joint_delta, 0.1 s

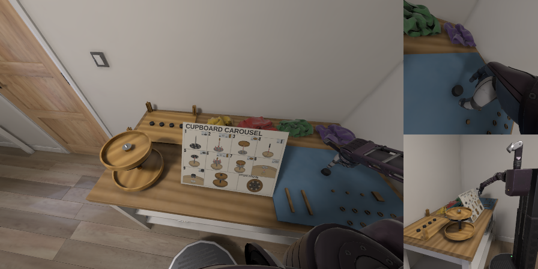R joints 82 99 -114 78 53 -46 89, 277 -686 105, 4 -1 -100, 12 -99 1, 28, tips 13 12 104, 13 68 105, 5 36 62, -8 34 55, -18 33 50. Torso joints 750. Base. Head -16 46. Camera 127 -27 632, 67 -19 -72, -28 -96 0

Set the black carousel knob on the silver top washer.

R465420451375578541513501t500500500i500500500m500500500r500500500l500500500 E499500
